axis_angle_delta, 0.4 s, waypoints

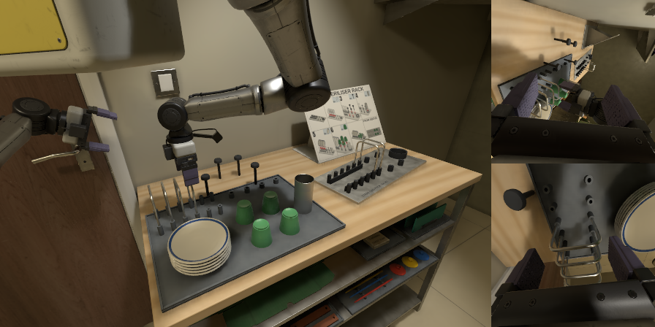R 261 0 156, 0 0 -100, -75 -66 0, 94. L 277 248 266, 65 -61 -45, 24 -39 89, 94. Base. Camera -270 -334 474, 86 25 -45, 25 -97 -6

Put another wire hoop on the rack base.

right position: -0.2 0.0 -5.2
left position: 0.0 0.0 0.0
base: 0.0 0.0 0.0
